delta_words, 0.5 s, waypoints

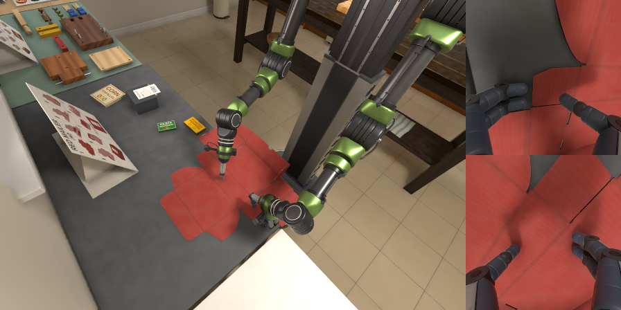R 28 846 560, 0 100 0, 9 0 100, 82, tips 0 -46 145, 12 53 146, -12 53 146. L 169 854 359, -17 97 20, -62 -26 74, 45, tips 0 31 130, 12 -30 130, -12 -31 131. Base. Camera 864, 7 80 59, 100 -8 0

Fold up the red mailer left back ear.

R right 1 down 9 away 2 tipaway 0 open 2t500496500i500497500m500497500 L left 9 down 4 away 10 tipaway 0 close 1t500500500i500500500m500500500 B500500500
